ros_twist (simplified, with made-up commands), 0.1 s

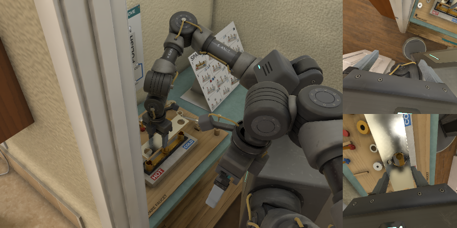R 460 -183 150, 0 0 -100, -89 45 0, 60. L 196 244 554, 21 2 -98, -36 -93 -10, 110. Base. Camera 217 658 1129, 16 -70 -69, -98 -21 0

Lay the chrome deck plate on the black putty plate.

right_twist: {linear: {x: 0.001, y: 0.000, z: -0.086}, angular: {x: 0.00, y: 0.00, z: 0.00}}
right_gripper: {position: 0.051}
left_twist: {linear: {x: 0.000, y: 0.000, z: 0.000}, angular: {x: 0.00, y: 0.00, z: 0.00}}
left_gripper: {position: 0.110}
cmd_vel: {linear: {x: 0.000, y: 0.000}, angular: {z: 0.00}}
